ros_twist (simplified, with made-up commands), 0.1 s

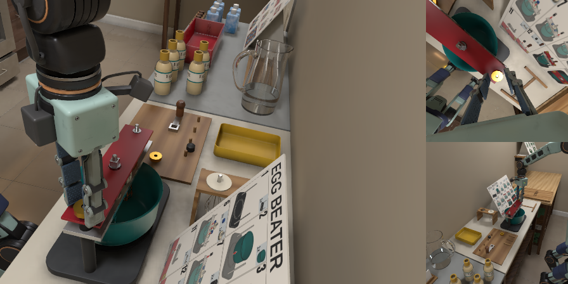R 498 -131 1000, 0 0 -100, 82 -57 0, 41. Base. Camera 672 -449 1380, -3 81 -59, 98 15 15

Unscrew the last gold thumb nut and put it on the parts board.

twist: {linear: {x: 0.000, y: 0.000, z: 0.000}, angular: {x: 0.01, y: 0.00, z: -2.12}}
gripper: {position: 0.041}
cmd_vel: {linear: {x: 0.000, y: 0.000}, angular: {z: 0.00}}
